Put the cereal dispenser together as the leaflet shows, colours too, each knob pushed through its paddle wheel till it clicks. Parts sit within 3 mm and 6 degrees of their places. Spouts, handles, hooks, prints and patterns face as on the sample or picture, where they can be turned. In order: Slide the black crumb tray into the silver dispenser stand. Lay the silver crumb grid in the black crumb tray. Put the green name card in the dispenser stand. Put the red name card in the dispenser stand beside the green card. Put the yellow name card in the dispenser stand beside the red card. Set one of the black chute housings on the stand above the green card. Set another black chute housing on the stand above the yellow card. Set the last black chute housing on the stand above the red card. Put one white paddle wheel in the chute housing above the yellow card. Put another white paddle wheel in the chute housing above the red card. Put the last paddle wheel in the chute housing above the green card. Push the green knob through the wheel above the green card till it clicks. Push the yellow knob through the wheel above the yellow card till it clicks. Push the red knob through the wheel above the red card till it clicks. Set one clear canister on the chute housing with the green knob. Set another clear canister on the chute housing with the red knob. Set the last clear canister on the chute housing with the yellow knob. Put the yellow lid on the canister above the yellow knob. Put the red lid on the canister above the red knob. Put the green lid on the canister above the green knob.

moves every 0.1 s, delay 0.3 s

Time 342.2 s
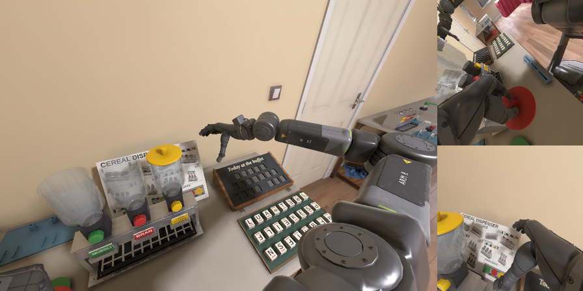C533 R489580376440580493451470582096t515478617i521616618m504616619r487617616l472612597e599551321 L407612273500600500411500455008t515471624i516441626m507455563r490457556l478458551e374570191 E459532

L513452520
L513452520
L513452520
L513451520e507473532
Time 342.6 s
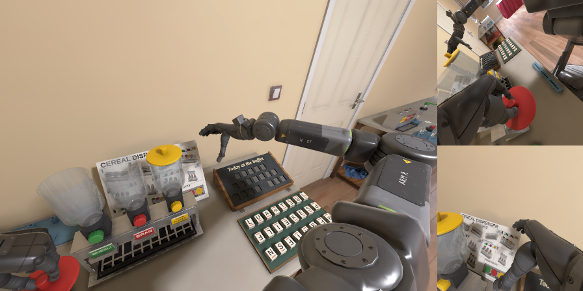C533 R489580376440580493451470582096t515478617i521616618m504616619r487617616l472612597e599551321 L413593282500600500411500455008t515471624i516441626m507455563r490457556l478458551e373562203 E459532

L513452520e508471529
L513452521
L514457525
L514461532
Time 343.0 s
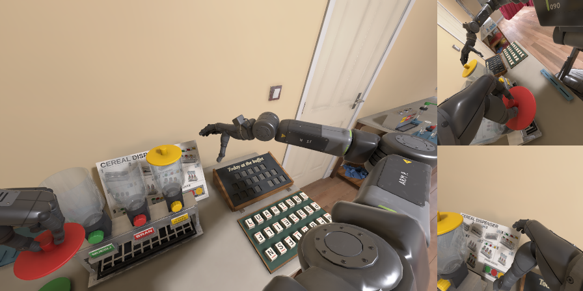C533 R489580376440580493451470582096t515478617i521616618m504616619r487617616l472612597e599551321 L418576289500600500411500455008t515471624i516441626m507455563r490457556l478458551e375555213 E459532

L514472540
L513483546
L512492548e530485540
L511498550
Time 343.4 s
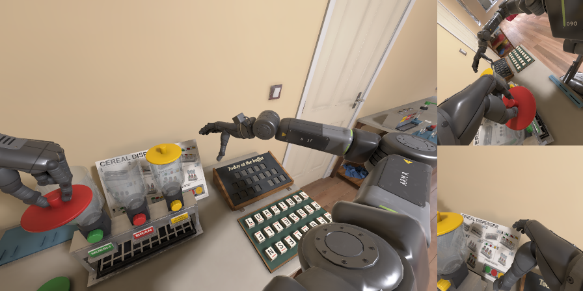C533 R489579375440580493451470582096t515478617i521616618m504616619r487617616l472612597e599551321 L424556302500600500411500455008t515471624i516441626m507455563r490457556l478458551e383541231 E459532

L509502547
L508507541
L505508529
L502510514
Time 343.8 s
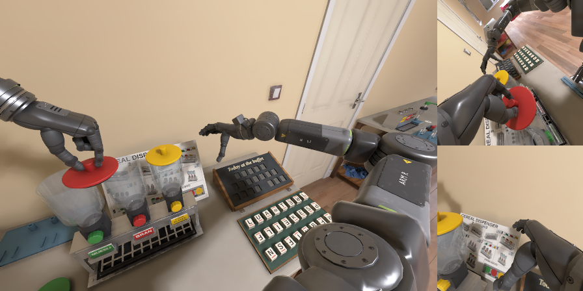C533 R489580375440580493451470582096t515478617i521616618m504616619r487617616l472612597e599551321 L429554323500600499411500455008t515471624i516441626m507455563r490457556l478458551e397537248 E459532

L500509503
L499504498
hold
hold
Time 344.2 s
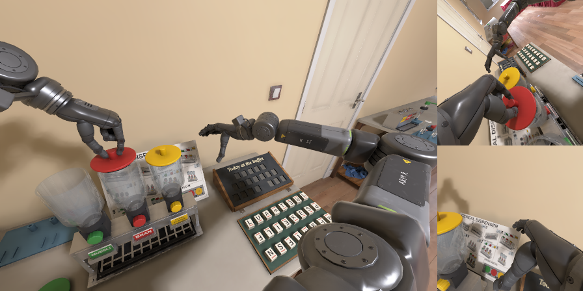C533 R489580375440580493451471582096t515478617i521616618m504616619r487617616l472612597e598551320 L430558333500600500411500455008t515471624i516441626m507455563r490457556l478458551e403538254 E459532

hold
hold
hold
hold
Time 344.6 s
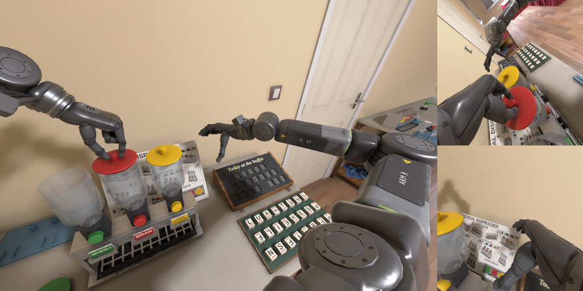C533 R489580375440580493451470582096t515478617i521616618m504616619r487617616l472612597e599551321 L430559333500600500411500455008t515471624i516441626m507455563r490457556l478458551e403538254 E459532

hold
hold
hold
L500498497
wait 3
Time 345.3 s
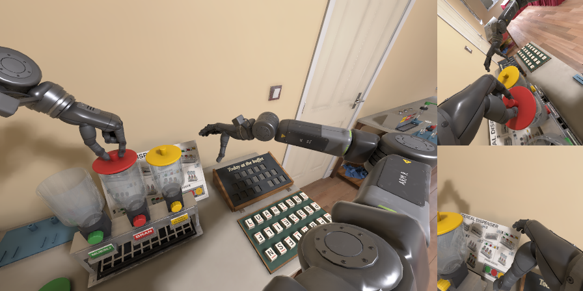C533 R489580375440580493451470582096t515478617i521616618m504616619r487617616l472612597e599551321 L430559333500600500411500455008t515471624i516441626m507455563r490457556l478458551e403538254 E459532

L500500499500500498500
L500501500500499497500
L500503500
L500503499
L500504498
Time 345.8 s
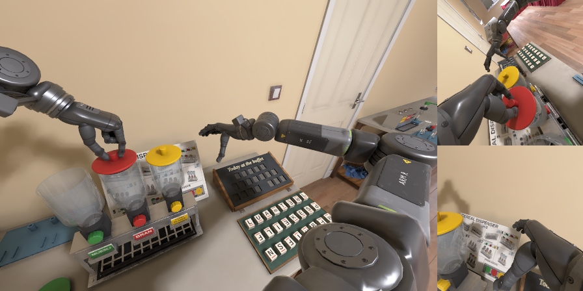C533 R489580375440580493451470582096t515478617i521616618m504616619r487617616l472612597e599551321 L430559333502600500411501455008t515471624i516441626m507455563r490457556l478458551e402539254 E459532

L500504497
L500504498
L500503498
hold
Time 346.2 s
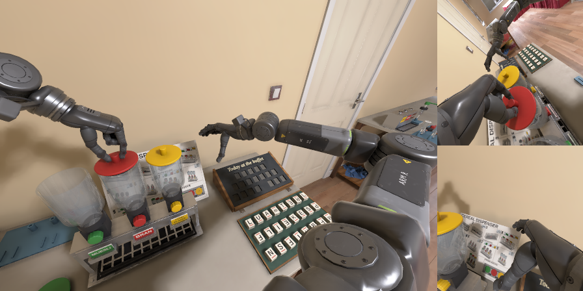C533 R489580375440580493451470582096t515478617i521616618m504616619r487617616l472612597e599551321 L430561333503600500411502454008t515471624i516441626m507455563r490457556l478458551e402540253 E459532

hold
hold
L500503498
L500506498
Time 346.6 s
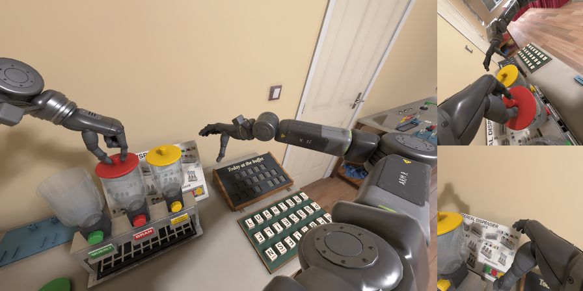C533 R489580375440580493451470582096t515478617i521616618m504616619r487617616l472612597e599551321 L430562333503600500411502454008t515471624i516441626m507455563r490457556l478458551e401541253 E459532

L500509499
L500510499
L499512498
L499512498
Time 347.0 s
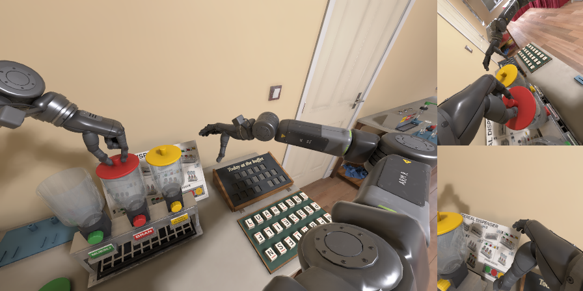C533 R489580375440580493451470582096t515478617i521616618m504616619r487617616l472612597e599551321 L431564333503600500411503454007t515471624i516441626m507455563r490457556l478458551e401542253 E459532

hold
hold
hold
L499505500t501492498i501509497e500498499
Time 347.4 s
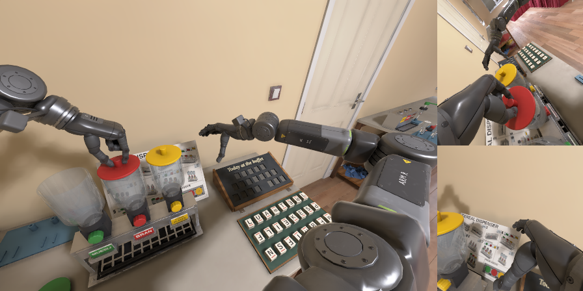C533 R489580375440580493451470582096t515478617i521616618m504616619r487617616l472612597e598551322 L431565334503600501411503454007t514470624i516441626m507455563r490457556l478458551e400543254 E459532

L499498500t500497499i500503499e502494500
L498497499t500501500i500499500e502498502
Lt500501500i500499500e501501502
Lt500501500i500498500
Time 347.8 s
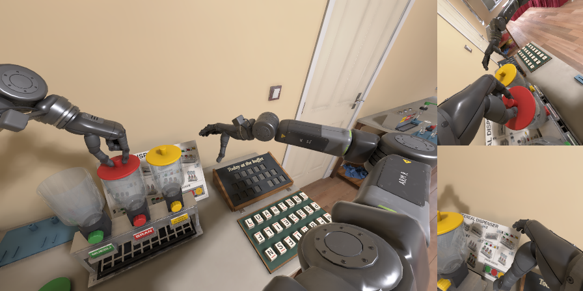C533 R489580375440580493451470582096t515478617i521616618m504616619r487617616l472612597e599551321 L431564334502600500411502454008t514471624i516441626m507455563r490457556l478458551e401541253 E459532

L500496498t500502500i500498500
L500493498t500505500i499493500m500500502r500501501l500501501
L500487497t500510500i499488499m500500504r500501502l500501504
L498480491t501507500m500501504r500502506l500501503
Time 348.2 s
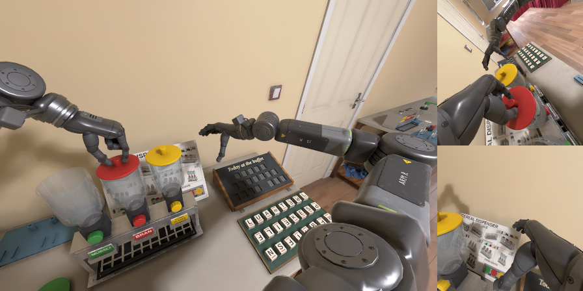C533 R489580375440580493451470582096t515478617i521616618m504616619r487617616l472612597e599551321 L430564333503600500411502454011t514472624i516438626m507455563r490457556l478458551e401542253 E459532

L495477482t501503500i500494500m500503505r500501504l501501506
L489486467m499501507r500503504l501501504e475497475
L484500454r500502503l501501504
L482517450r500501503
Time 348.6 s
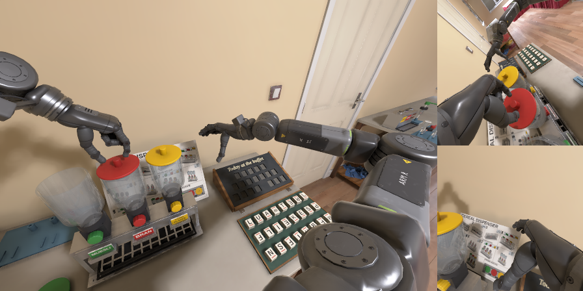C533 R489580375440580493451470582096t515478617i521616618m504616619r487617616l472612597e599551321 L430558331503600500411502454024t515481624i515427625m507456567r490459560l478460554e401539253 E459532

L484525453
L486531455m500500501
L486532456r500499501e475522458
L486532456
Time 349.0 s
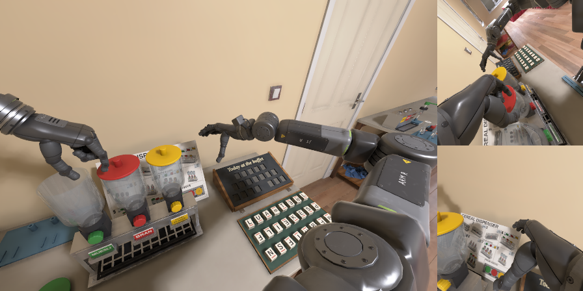C533 R489580375440580493451470582096t515478617i521616618m504616619r487617616l472612597e599551321 L424562313502600501411502454024t515480624i515426626m506457573r490461564l479461559e385545236 E459532

L484532457r500499501
L481536462
L478539469500500501500
L475542478e494519469
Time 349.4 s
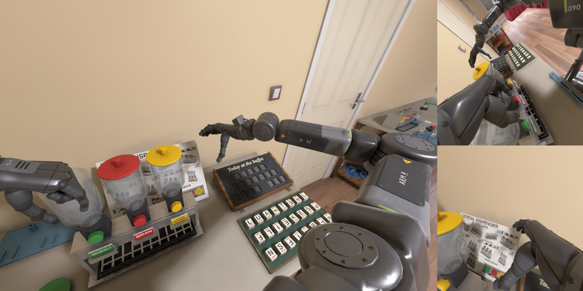C533 R489580375440580493451470582096t515478617i521616618m504616619r487617616l472612597e599551321 L418575295502600501411502454024t515480624i515426626m506457574r490460565l479461559e376554217 E459532

L472544487e497517478
L470545495
L469545499
L469546501
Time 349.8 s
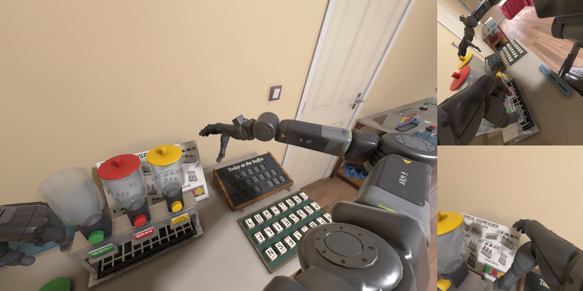C533 R489580376440580493451470582096t515478617i521616618m504616619r487617616l472612597e599551321 L409592286502600501411502454024t515480624i515426626m506457574r490460566l479461559e374563204 E459532

L470545501500500501500
L469545501
L470544501e504515503
L469546501e504513507
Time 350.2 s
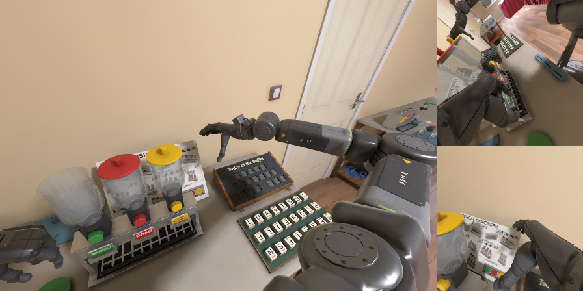C533 R489580376440580493451470582096t515478617i521616618m504616619r487617616l472612597e599551321 L396611286502600500411501454024t515480624i515426626m506457574r490460566l479461559e375571202 E459532

L469545501
L469545501500500501500
L470545501
L473541500
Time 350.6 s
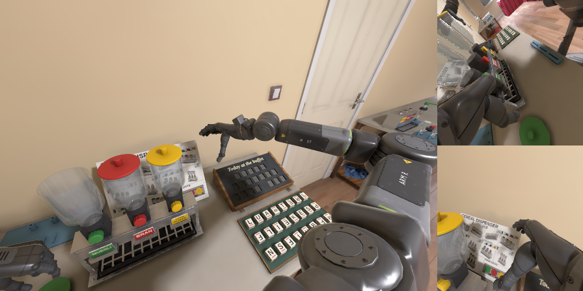C533 R489580376440580493451470582096t515478617i521616618m504616619r487617616l472612597e599551321 L385627287501600500411501454024t515480624i515426626m506457574r490460566l479461559e376575203 E459532

L476535500
L483525500
L490515500
L495506499
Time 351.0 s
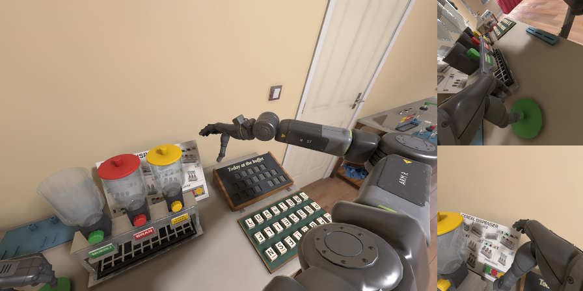C533 R489580375440580493451470582096t515478617i521616618m504616619r487617616l472612597e599551321 L374645287501600500411501454024t515480624i515426626m506457574r490460566l479461559e379582210 E459532

L498501499
hold
hold
hold
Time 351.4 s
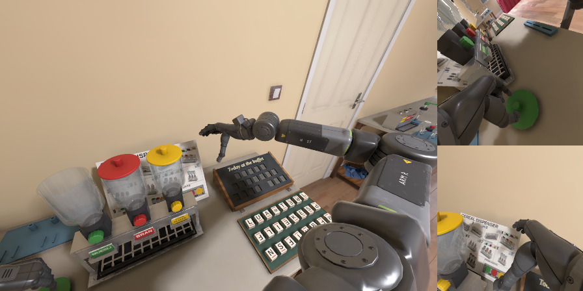C533 R489580375440580493451470582096t515478617i521616618m504616619r487617616l472612597e599551321 L370651287501600500411500454024t515480624i515426626m506457574r490460566l479461559e381585215 E459532

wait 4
L499499500
hold
hold
hold
L500503499t500498500i500504500
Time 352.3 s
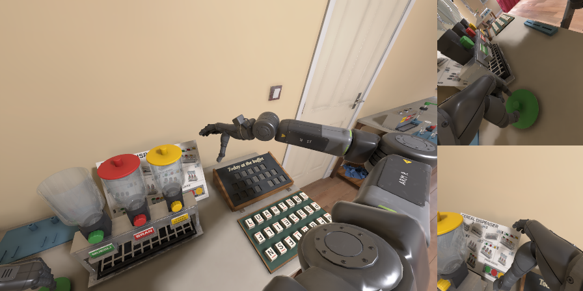C533 R489580375440580493451470582096t515478617i521616618m504616619r487617616l472612597e599551321 L370651287500600500411500454024t515480624i515426626m506457574r490460566l479461559e381585215 E459532

L500507499500501501500t500495500i500506500
L500513499i500506500
L499516499t500496500i500506500
L500515499t500497500i500506500
L500510499t500497500i500506499
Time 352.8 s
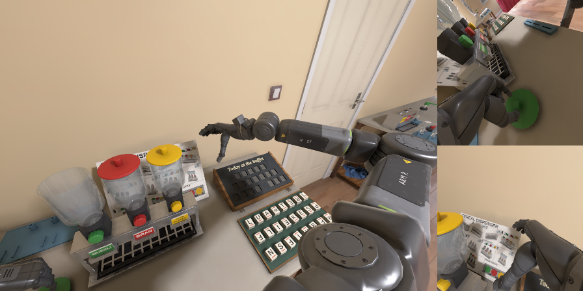C533 R489580375440580493451470582096t515478617i521616618m504616619r487617616l472612597e599551321 L370653288500600500411500455019t515477624i515430626m506457574r490460566l479461559e382586216 E459532

Lt500497500i501506500
Lt500496500i501505500
Li500505500
Lt500499500i500504500
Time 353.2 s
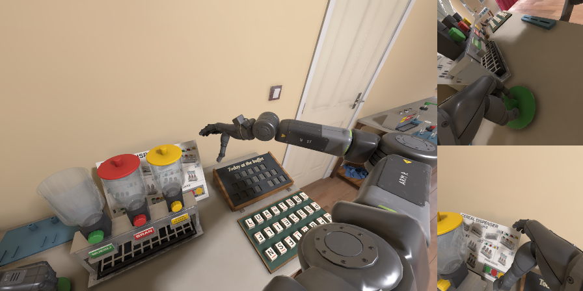C533 R489580375440580493451470582096t515478617i521616618m504616619r487617616l472612597e599551321 L370658287500600500411500455012t515473624i515437625m506457574r490460566l479461559e384588218 E459532

Lt500497499i500505498
Lt500492498i501509497m500500497r500499498l500500498
Lt501488497i502511496r500500497
Lt501488497i502510497m500500497r500500497l501500497
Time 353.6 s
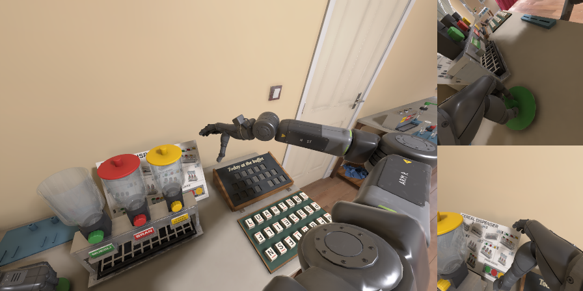C533 R489580375440580493451470582096t515478617i521616618m504616619r487617616l472612597e599551321 L370658288500600500411500455009t515472624i516440626m506457574r490460566l479461559e384588218 E459532

Lt501487497i502511497m500500497r500500497
Lm500500497r500500497l501499497
Lt501488497i501511496m500500497r500500497
L499496499
